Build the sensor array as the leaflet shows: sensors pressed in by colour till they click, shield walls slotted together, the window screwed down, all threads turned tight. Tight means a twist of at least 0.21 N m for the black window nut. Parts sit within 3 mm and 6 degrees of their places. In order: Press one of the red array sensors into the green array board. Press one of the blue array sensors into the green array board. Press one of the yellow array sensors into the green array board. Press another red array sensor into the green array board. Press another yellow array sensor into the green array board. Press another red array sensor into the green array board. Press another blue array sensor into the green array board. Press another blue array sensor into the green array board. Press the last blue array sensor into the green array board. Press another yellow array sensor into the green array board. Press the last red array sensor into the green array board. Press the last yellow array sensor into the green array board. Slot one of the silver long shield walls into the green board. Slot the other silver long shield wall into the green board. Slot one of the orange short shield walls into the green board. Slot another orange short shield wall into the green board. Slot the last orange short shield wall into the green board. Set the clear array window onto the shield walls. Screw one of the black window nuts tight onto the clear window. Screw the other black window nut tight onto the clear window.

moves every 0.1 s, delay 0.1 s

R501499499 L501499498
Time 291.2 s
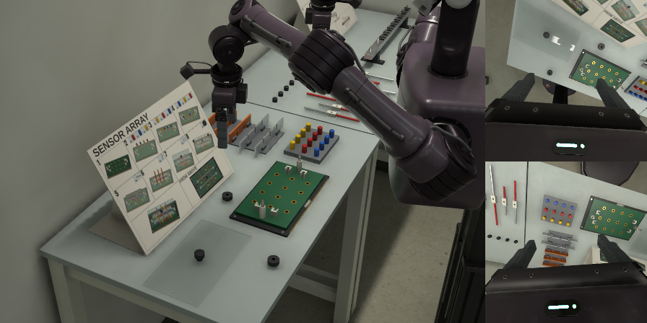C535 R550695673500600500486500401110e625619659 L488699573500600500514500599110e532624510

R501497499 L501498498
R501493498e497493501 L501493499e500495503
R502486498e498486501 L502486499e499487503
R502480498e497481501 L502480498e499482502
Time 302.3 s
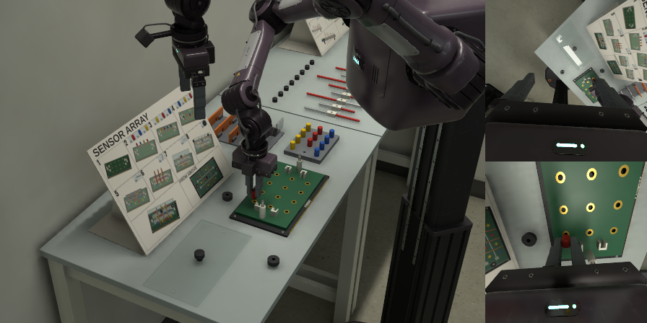C535 R505769606500600500589500454015e517667673 L472661538500600500470500595110e539586501

hold
hold
R500503499
R501506499500501501500
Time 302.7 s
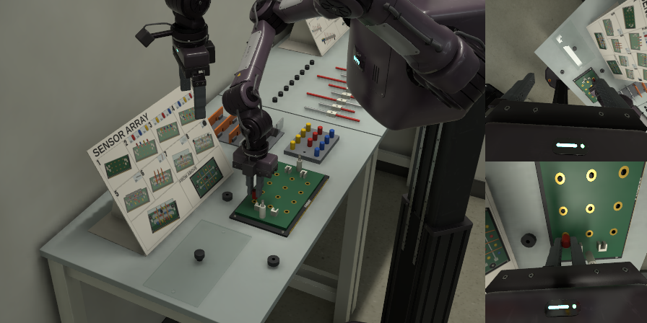C535 R505769606500600500589500455015e517667672 L472661538500600500470500595110e539586501

R503505499
R503502499500500500500
R501502499
R500502499
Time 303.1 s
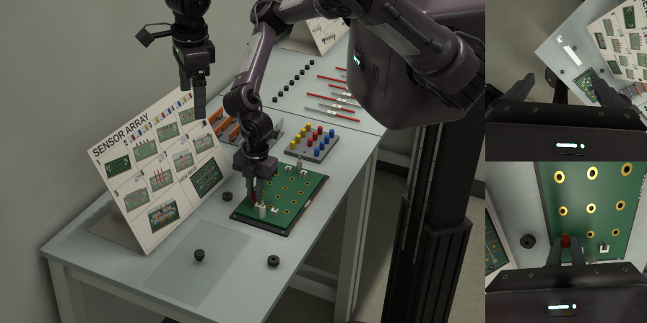C535 R505770606500600500589501454015e517668672 L472661538500600500470500595110e539586501

R500502500
R501503501
R501504501
R501503499
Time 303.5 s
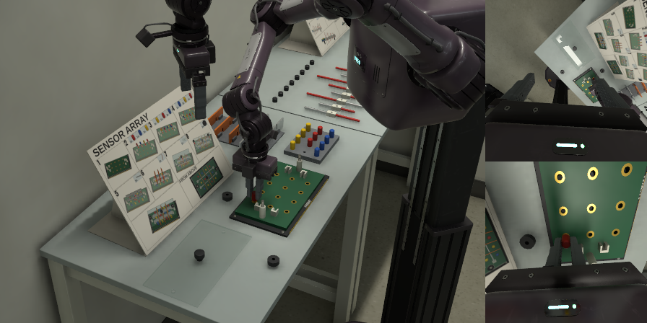C535 R505771606500600500589500454015e517668672 L472661538500600500470500595110e539586501

hold
hold
hold
hold
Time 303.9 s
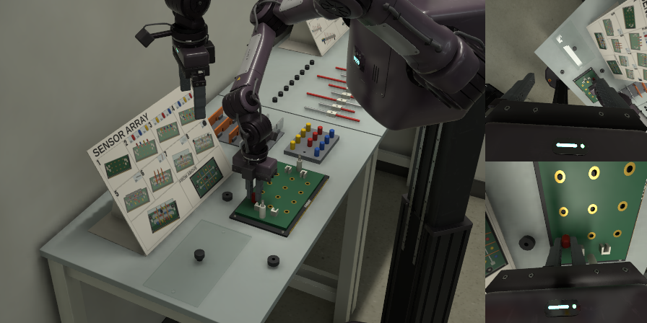C535 R505772606500600500589500454015e517668672 L472661538500600500470500595110e539586501

R502502499
R501505499
R501507499
R501508499
R501509499
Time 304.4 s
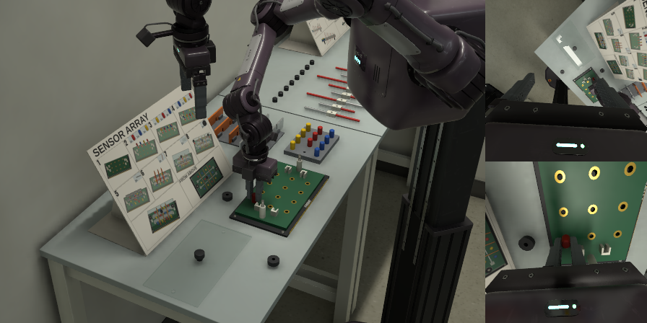C535 R505772606500600501589500454015e517669672 L473661539500600500470500595110e539586501

hold
R501505499
R502501499
R502500499
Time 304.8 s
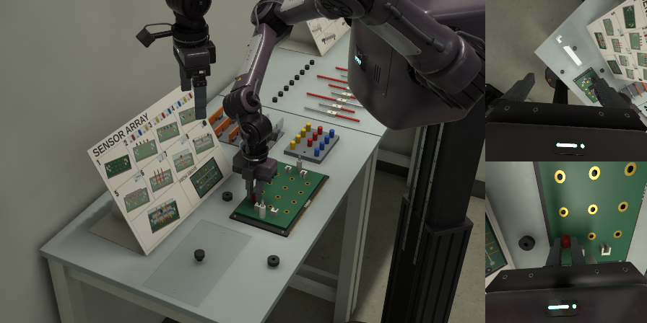C535 R505772606500600500589500454015e517669672 L472661538500600500470500595110e539586502

hold
hold
hold
R501500499500500500516
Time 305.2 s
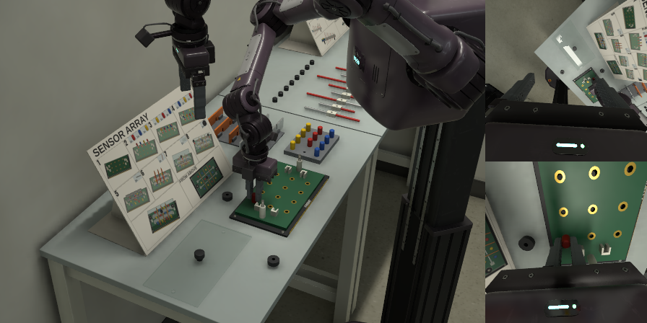C535 R505772606500600500589500454015e517668672 L472661538500600500470500595110e539586501

hold
hold
hold
hold
hold
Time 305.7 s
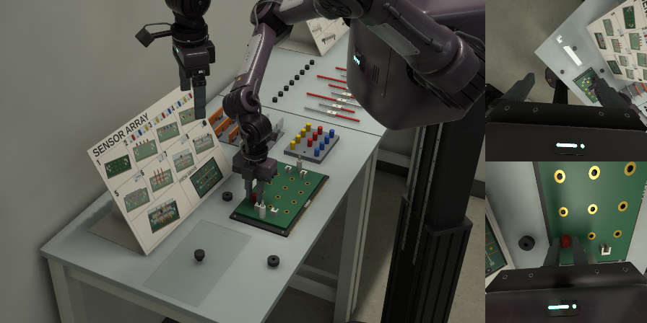C535 R505772606500600500589500454031e517668672 L472661538500600500470500595110e539586501

R502497500
R502487500
R502476501
R509470509500495500500
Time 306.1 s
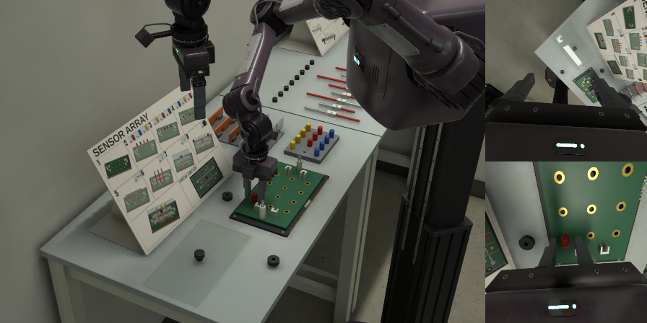C535 R505768606500600500589500454031e517666673 L472661538500600500470500595110e539586501

R518469520500490500500
R527479531500486500500
R533492538500483500500
R535499541500482500500
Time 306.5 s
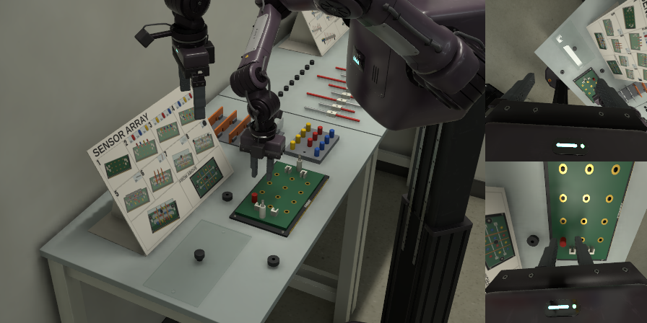C535 R514758616500600500595500470031e525654685 L472661538500600500470500595110e539586501

R535500541500482500500
R535500540500482500500
R534499539500481500500
R534499539500481500500
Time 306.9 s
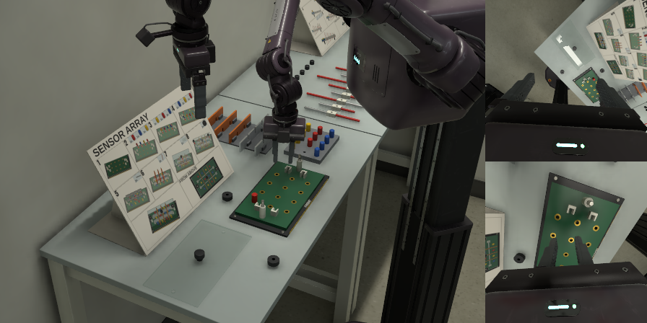C535 R529758635500600500600500497031e537637693 L472661539500600500470500595110e539586501

R535499540500481501500
R535499540500481501500
R534501540500482500500e511476500
R531508537500483500500
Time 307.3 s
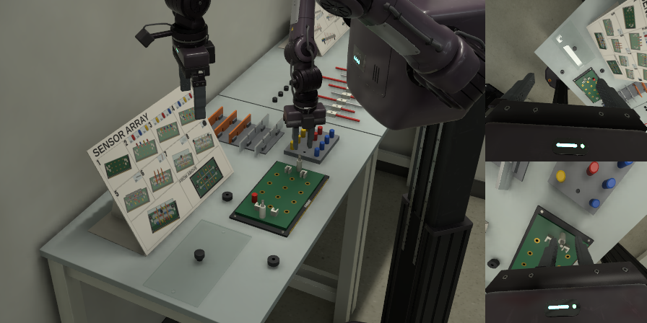C535 R544758653500600500597500525031e543622695 L472661538500600500470500595110e539586501

R526515531500485501500
R518518519500491500500
R508517507
R502510500500499500500
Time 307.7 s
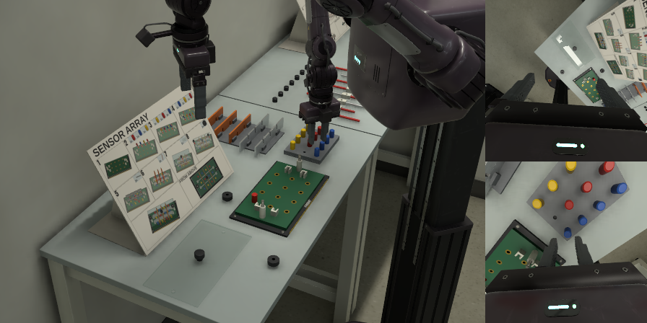C535 R553765664500600500591500542031e542626695 L472661538500600500470500595110e539586501

R501503499
hold
hold
hold
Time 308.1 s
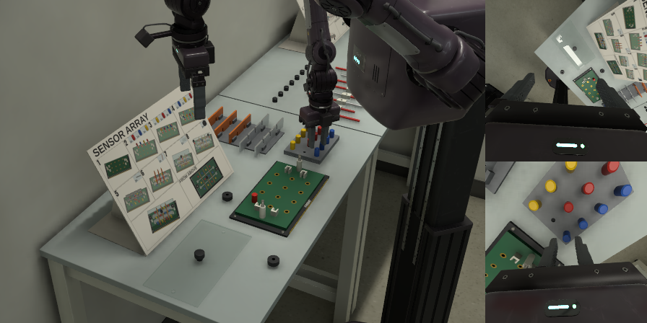C535 R553766664500600500591500542031e541627695 L472661538500600500470500595110e539586501

hold
R501507500
R501513500
R502514499
